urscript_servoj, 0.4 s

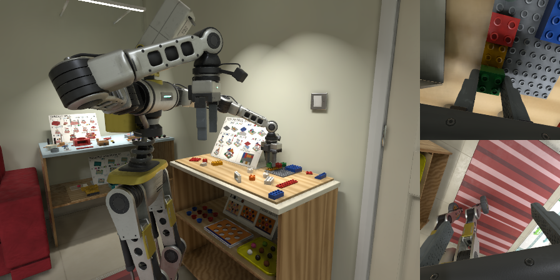R joints 107 75 -84 117 -76 108 -136, 350 -330 351, 0 0 -100, 0 -100 0, 110. L joints 79 47 -109 50 102 -64 50, 523 439 55, 0 0 -100, 74 -67 0, 30. Torso joints 482. Base. Camera 489 -930 442, -22 96 -18, 98 22 -2
servoj([1.8650, 1.3133, -1.4600, 2.0353, -1.3179, 1.8862, -2.3746]) # right
rq_move(0) # right
servoj([1.3740, 0.8186, -1.9080, 0.8722, 1.7883, -1.1175, 0.8642]) # left
rq_move(185) # left
set_torso([0.482])
set_base([0.000, 0.000, 0.0000])

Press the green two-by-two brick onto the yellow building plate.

servoj([1.3663, 0.8128, -1.9059, 0.8609, 1.7893, -1.1161, 0.8580]) # left
rq_move(208) # left
set_base([0.000, 0.000, -0.0001])
